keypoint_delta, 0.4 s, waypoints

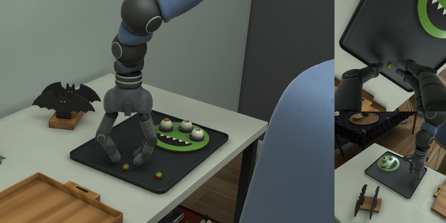R -59 628 1110, 1 100 -2, 100 -1 5, 31, tips 0 -27 177, 15 25 178, -15 26 178. Camera 670, 2 42 91, 100 -6 0

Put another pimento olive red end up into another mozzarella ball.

R501505501503499501494500501t500502500i500498500m500498500
